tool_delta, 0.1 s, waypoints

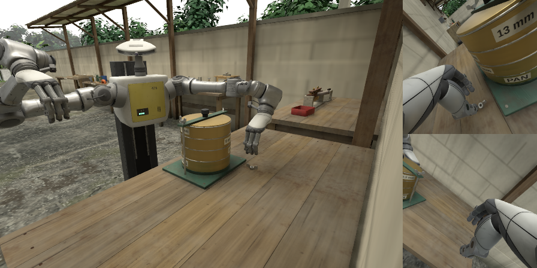R -415 142 597, 20 97 -15, 78 -25 -57, 61, tips 12 12 134, 25 90 136, 6 89 135, -11 90 131. L 199 338 798, -3 100 -3, 59 5 81, 30, tips 15 -28 134, 25 -74 136, 7 -73 135, -11 -74 132. Base. Camera 424, -1 32 95, 100 2 0

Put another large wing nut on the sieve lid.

R500500500500501500501t500500500i500500500m500501500r500500500 L493495537497499506501t500500500m500500500r500500500 B500500499
